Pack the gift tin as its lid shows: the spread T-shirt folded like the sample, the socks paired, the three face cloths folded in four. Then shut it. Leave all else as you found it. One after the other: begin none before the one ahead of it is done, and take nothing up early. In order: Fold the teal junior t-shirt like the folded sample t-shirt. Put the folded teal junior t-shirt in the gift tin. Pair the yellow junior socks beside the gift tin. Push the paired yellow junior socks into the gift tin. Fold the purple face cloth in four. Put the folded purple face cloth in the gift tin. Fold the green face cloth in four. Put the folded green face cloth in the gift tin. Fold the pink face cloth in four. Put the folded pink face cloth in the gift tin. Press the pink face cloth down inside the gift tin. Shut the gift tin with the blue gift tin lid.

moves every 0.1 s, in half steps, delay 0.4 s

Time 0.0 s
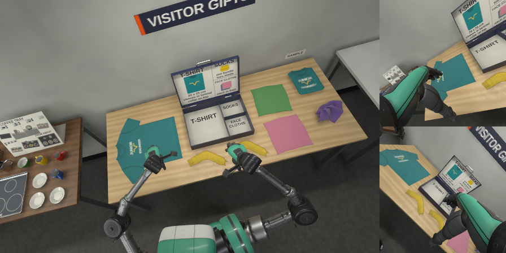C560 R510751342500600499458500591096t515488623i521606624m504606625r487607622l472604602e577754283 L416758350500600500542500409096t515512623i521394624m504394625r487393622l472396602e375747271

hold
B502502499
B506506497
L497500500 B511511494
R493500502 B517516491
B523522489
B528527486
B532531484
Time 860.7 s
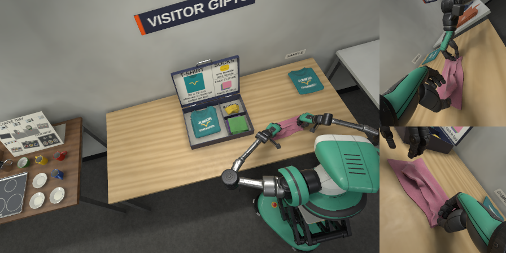C560 R635857433500600501432499574004t515537624i521556625m504556625r487557622l472559609e733820389 L588845417518597517432525431039t515481624i521427626m504426625r488426621l472424609e506800331

L502494507495490506500
L502498504496494505500
Rt502500501 L502498504497496503500
hold
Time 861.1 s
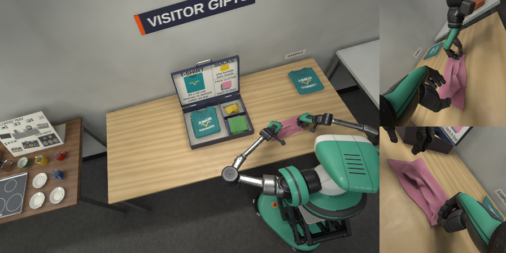C560 R635857433500600501432499574004t515537624i521556625m504556625r487557622l472559609e733820388 L589841418511599513438517424038t515480624i521427626m504426625r488426621l472424609e507799335

hold
hold
hold
Ri501502501 L506500502500498500500t500505500i500494500m500495500r500495500l501494500
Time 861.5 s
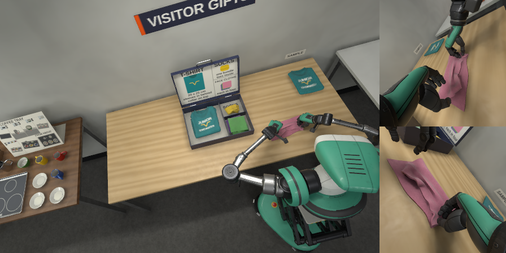C560 R635857433500600501432499574004t515537625i521556625m504556626r487557622l472559609e733820388 L589841418508599511440514421038t515480624i521427626m504426625r488426621l472424609e508799337

R502508501497500500500t501499500 L513502503497496500500t500507500i500493500m500493500r500493500l501493500
R502508501496500502500m499502501 L520502504497494500500
R502508501496500505500 L523502504499492502500e509496526
R502508501496500505500t501499500 L526504503499490502500
R502506501495500503500 L529506503497488500500
R502506501493502505500i500502500 L527508505497488500500
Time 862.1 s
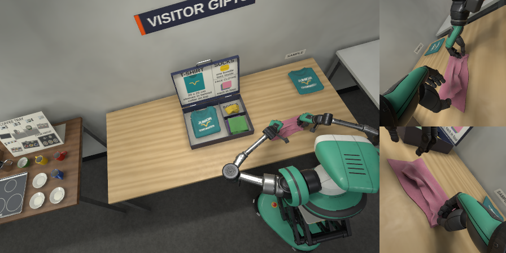C560 R635857433499600500432500573004t515537625i521556626m504556626r487557622l472559609e733820388 L591841419508599511441513420049t515485625i521421626m504421625r488421621l473418609e509800340

R502508501493502505500 L525508505499488502500
R503508500495500506500m500503501 L522508502499488502500
R503506500495500506500 L522510502499488502500
R502506501493500505500i499502501 L517510504499488502500
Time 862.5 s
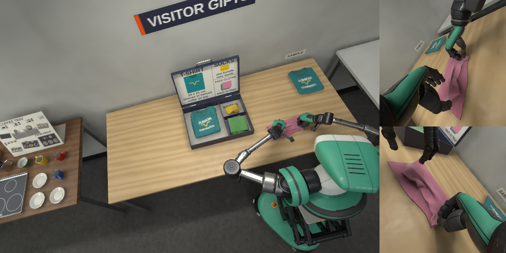C560 R635856433496600497432500573004t515537624i521556626m504556625r487557622l472559609e734820388 L596842419507599510448512415052t515487624i521420626m504420625r488419621l473417609e511800346

R502508501493500505500 L515510504499488502500
Rm500502501 L513512503497488500500
Rt501500500i500501500r501500500 L513516503497488500500
R500508500497500500500m501503501 L510520503497488500500
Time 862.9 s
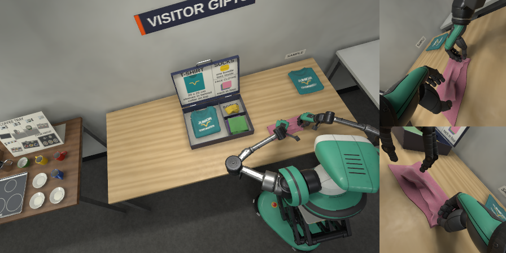C560 R636856433492599494432499574004t515537624i521557625m504556625r487557622l472559609e735820387 L601844420505599509455510411052t515487624i521420626m504420625r488419621l473417609e514802352

L510524503499490502500
Rm500503502 L506526502499490502500
Rt501500500 L504526501499492502500
Ri501500500r499500500 L502526501499494502500
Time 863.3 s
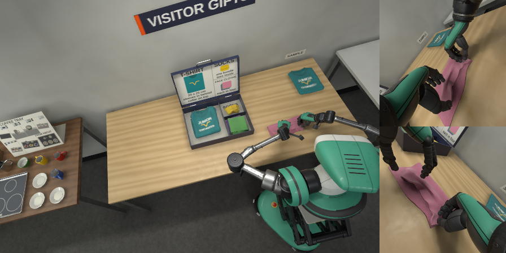C560 R636857434490599492432499573004t515537624i521557626m504556625r488557622l472559609e736820387 L603847421503600508463509407052t515487624i521420626m504420625r488419621l473417609e517804356

L502522501
Rm500503502 L500518500
L500512500
L499506502
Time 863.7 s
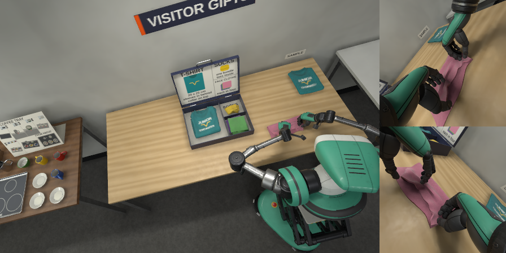C560 R636857434490599491432499573005t515537624i521557625m504556625r488557621l472559609e736820387 L605852421502600507470507405052t515487624i521420626m504420625r488419621l473417609e519807358

hold
Rr500501500
Ri499500500 L500500500
Lt500495500i500503500m500502500r500503500l500502500
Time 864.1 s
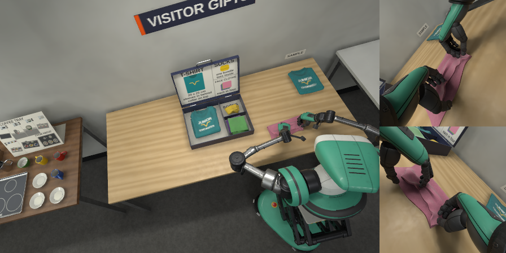C560 R636856434490599491432499573004t515537624i521557625m504556625r487556621l472559609e736820387 L605856421501600507470507405052t515487624i521420626m504419625r488419621l473417609e519808357

Lt500493500i500505500m500505500r500505500l500504500
Rr500501501 L500500503i500505500
Rm499504502 Lt500495500i500505500m500505500r500504500l500504500
L502500504t500496500i500506500m500504500r500504500l500504500
Rm499504503 Lt500496500i500506500m500504500r500504500l500504500
L500500503t500496500i500506500m500504500r500504500l500504500
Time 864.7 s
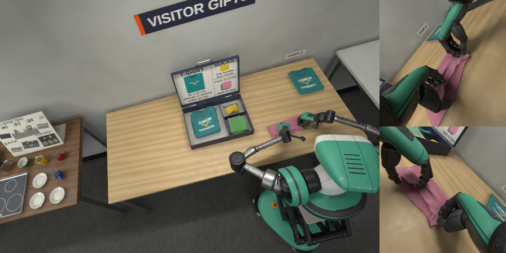C560 R636857434490599491432499573004t515537624i521557625m504556625r488557621l472559609e736820387 L605856421501600507470507405042t515481625i521424626m504423625r488423621l473421609e519808357

Rt500500501i501499500 L499500504t500496500i500506500m500504501r500504500l500504500
Lt500496500i500506500m500504501r500504500l500504500
Rm500504502 L500500503t500495500i500506500m500505500r500504500l500504500
Rt500500499 L502500504t500495500i500506500m500506500r500504500l500505500
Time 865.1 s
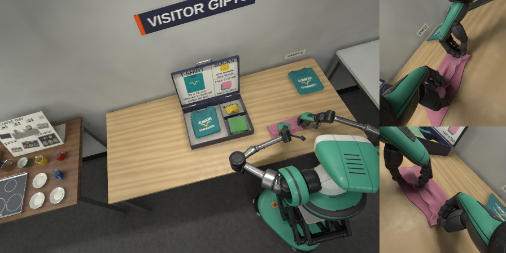C560 R635856433490599491432499573004t515537624i521557625m504556625r488557622l472559609e736820387 L605856421501600507470507405031t515476625i521431626m504428625r488428621l473425609e519808358

Lt500495500i500506500m500506500r500504500l500505500e500492503
Rm500505502 L500500503t500495500i500506500m500506500r500504500l500505500
R501508498 L499500504t500495500i500507500m500506500r500504500l500505500
Ri499500500 Lt500495500i500507500m500506500r500504500l500505500
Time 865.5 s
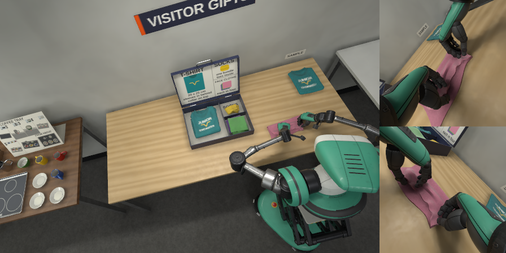C560 R636856434490599491432499573004t515538625i522556625m504556626r488557622l472559609e736820387 L605856422502600507470507405019t515471625i521439626m504434626r488433621l473431609e520808358

L500500503t500495500i500507499m500506500r500504500l500506500
L500500503t499495499i500507498m500506499r500504500l500506500
L500500503t499494499m500506499r500504500l500506500
L500500503m500506500r500504500l500506500
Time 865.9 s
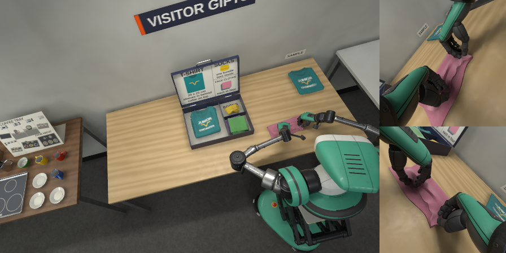C560 R636856433490599492432499573004t515537624i521556625m504556625r488557622l472559609e736819386 L605856423502600507470507405006t516465625i521446626m504442626r488438621l473437609e520807359

Lt500495500m500505500r500505500l500506500
Rt500500501 L502500501t500494500m500505500r500505500l500506500
Lt500493499m500504499r500505500
Lt500492499r500505500
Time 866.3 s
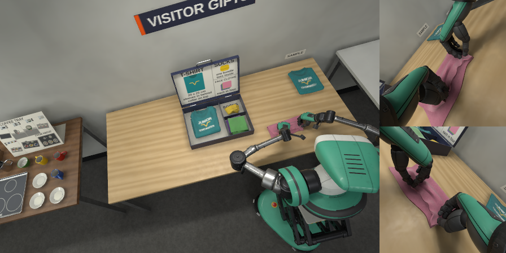C560 R636856433490599492432499573004t515537624i521556625m504556625r488557622l472559609e736819386 L605856423501600507470507405000t515462625i521451625m504449626r488443621l472445610e520807359

Lt501486495i499506498m501506497r500506500
Lt503474489i498512495m501509495
Rt500499500i501500500 Lt504466482i498518491m501512493
Li498519491
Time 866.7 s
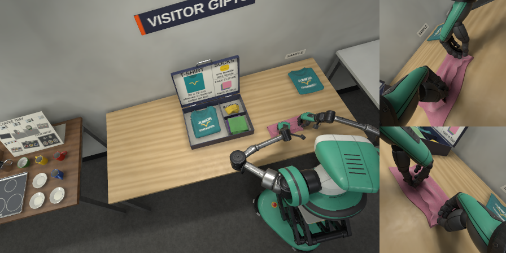C560 R636856433490599491432499573004t515538625i521556625m504556625r488557622l472559609e736819386 L605856423502600507470507405000t515460626i521450625m504450627r488449622l472451610e520807359

Rr499501500 Lt505472485
hold
Rt500499500 Lm498508495
hold
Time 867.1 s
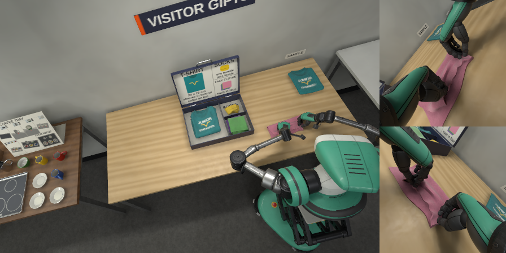C560 R636856433490599491432499573004t515538625i521556625m504556625r488557622l472559609e736819386 L605856423502600507470507405000t516454624i521447626m507454625r488453622l472451610e520807359

Ri499500500
Rr501500500 L500496500
L498492499
L498490499
L498488499
L498486499
L498484499
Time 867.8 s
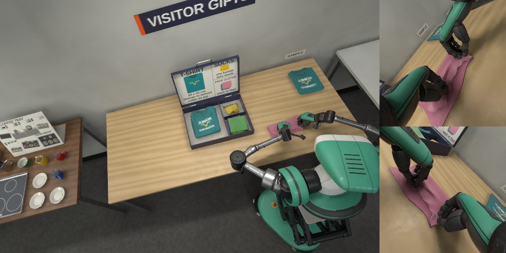C560 R636856433490599491432499573004t515538624i521556625m504556625r487557621l472559609e736819386 L605855423502600507470507405000t517454624i523448626m507454625r488453622l472451610e520807359

L498484499
L497486497
Rt500498500 L497490497
L498492499
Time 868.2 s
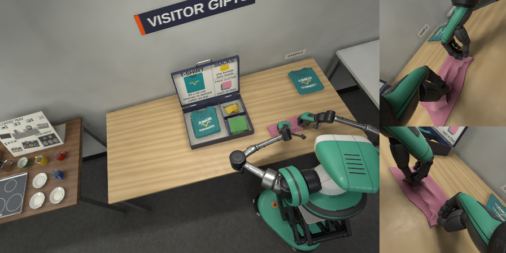C560 R636856433490599491432499573004t515538624i521556625m504556625r488557621l472559609e736819386 L605852423502600507470507405000t517454624i523448626m507454625r488453622l472451610e520806359

Ri501500500 L500494500t499495498i498506497m497498499r500496500l500498500
Rt500499500r499500500 L500496500l500496500
Lt500491497i498509497m498499499
Lt501483493i498514495m500502499
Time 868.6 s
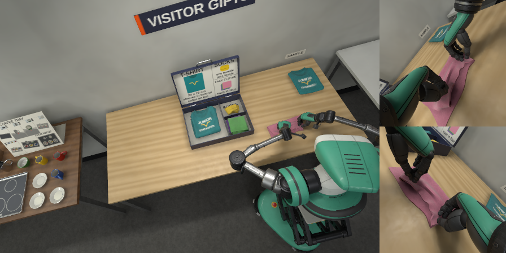C560 R636856433490599491432499573004t515537624i521556625m504556625r488557621l472559609e736819386 L604850422502600507470507405000t517454624i523448626m507454625r488453622l472451610e519805358

Lt500491496i499510497m499500500
Rt500499501r500500501 Lt500501499i500505498m499498501
Ri499500500m500505502 Lt499504500i500503499m499497501
Rr501500501 Lt499502500
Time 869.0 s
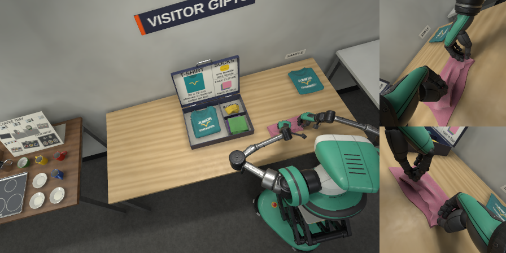C560 R636856433490599491432499573005t515537624i522556625m504556625r487557621l472559609e736819386 L604849422502600507470507405000t515453624i522446627m504452624r488449622l472447610e519805358

Lt499499499i499504499
Rt500499500 Lt500499499i499502499m500498500r500498500l500499500
L502500501501500498500t500512502i501489502m500491502r499487502l497489502
Rr500500499 L502500501504500498500t500529502i502471502m498470502r499476502l498473502
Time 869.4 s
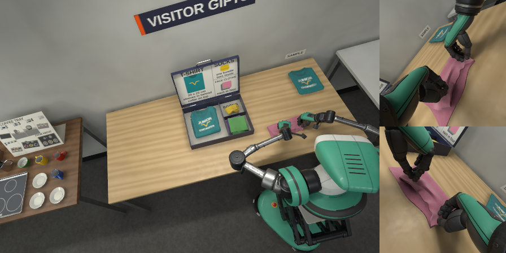C560 R636856433490599491432499573004t515537624i521556625m504556625r487557622l472559609e736819386 L604849422502600507470507405000t515456623i522447626m504452624r488449622l472447610e519805358

L502500501504498498500t500535501i500467500m500462501r500468500l499469500
L503500500504498498500t500529499i498478498m501472499r501477499l502477497
L506500499507500498500i498488497l502487497
Rm499504502 L506500499510498498500t500506499r500493499l502494498
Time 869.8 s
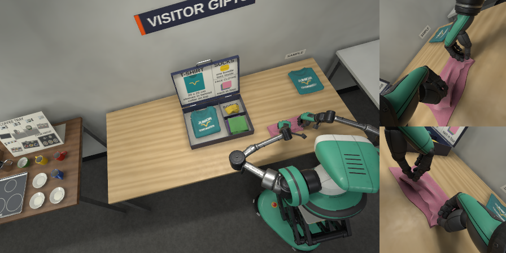C560 R636856433490599491432499573004t515537624i521556625m504556625r488557622l472559609e736819386 L605849422502600507470508405004t515462624i522441627m503444626r487441623l470440611e519805358

L506500499510498498500m500499499
Rr499500500 L504500498508498496500
Ri501500500 L504500498507498498500
L506500499507498498500
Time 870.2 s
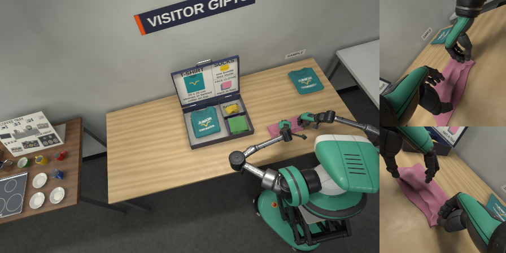C560 R636856433490599491432499573004t515537624i521556625m504556625r488557621l472559609e736819386 L605849422503599512471513405069t515496624i521412626m504411626r488414622l472412610e519806357

L506500499508498496500
L506500499510500498500
Rt501500501 L504500501508498499500
Rm500505503 L506500499507498498500
